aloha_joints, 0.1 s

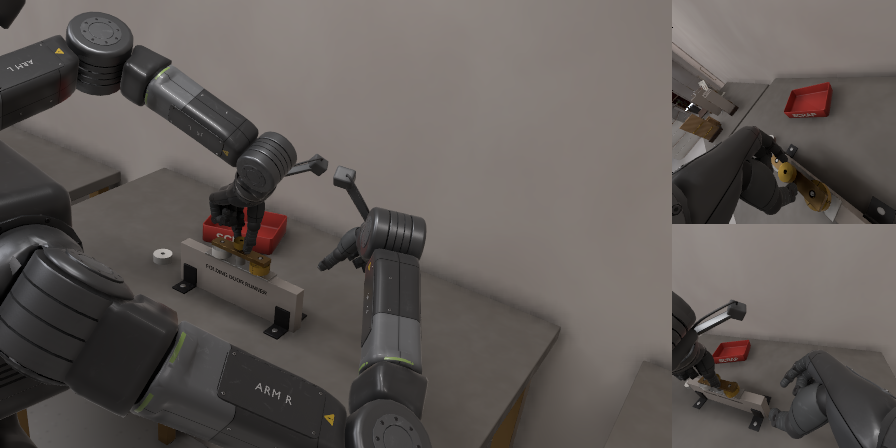R joints 52 40 -45 100 -107 58 -136, 522 -83 190, -14 66 -74, 98 21 0, 20, tips 15 23 124, 15 71 126, 6 44 74, -10 40 66, -21 39 60. L joints 103 12 -118 84 -97 97 -36, 507 120 131, 0 0 -100, -27 -96 0, 17, tips 14 -25 124, 16 -70 125, 7 -43 66, -10 -40 59, -22 -40 54. Torso joints 340. Base. Camera -230 -751 787, 66 59 -47, 70 -70 10
[1.797, 0.208, -2.052, 1.473, -1.694, 1.689, -0.625, 0.18, 0.014, -0.025, 0.124, 0.016, -0.070, 0.125, 0.007, -0.043, 0.066, -0.010, -0.040, 0.059, -0.022, -0.040, 0.054, 0.910, 0.702, -0.783, 1.740, -1.864, 1.004, -2.366, 0.20, 0.015, 0.023, 0.124, 0.015, 0.071, 0.126, 0.006, 0.044, 0.074, -0.010, 0.040, 0.066, -0.021, 0.039, 0.060, 0.340, 0.000, 0.000, 0.000]

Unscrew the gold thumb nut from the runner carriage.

[1.862, 0.340, -2.101, 1.735, -1.937, 1.455, -0.946, 0.20, 0.015, -0.023, 0.124, 0.015, -0.070, 0.125, 0.007, -0.043, 0.070, -0.009, -0.040, 0.061, -0.021, -0.039, 0.056, 0.911, 0.701, -0.783, 1.740, -1.864, 1.004, -2.365, 0.21, 0.015, 0.022, 0.124, 0.015, 0.071, 0.126, 0.006, 0.044, 0.074, -0.010, 0.040, 0.065, -0.021, 0.039, 0.059, 0.340, 0.000, 0.000, 0.000]
